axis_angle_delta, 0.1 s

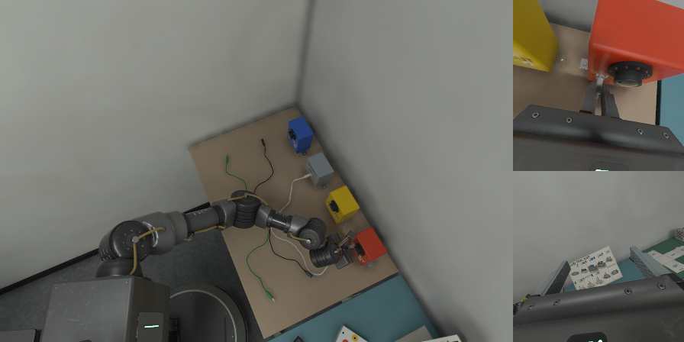R 469 -447 509, 99 13 -7, 12 -98 -13, 110. L 712 285 46, 58 21 -79, 33 -94 -1, 10. Base. Camera 396 77 1200, 0 43 -90, 100 -7 -3

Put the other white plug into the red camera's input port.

right position: 0.4 0.1 -0.1; rotation: -0.31 0.95 0.00 0.2
left position: -0.1 0.1 0.0; rotation: 0.11 -0.96 0.24 1.3; gripper: 0.0
base: 0.0 0.0 0.0
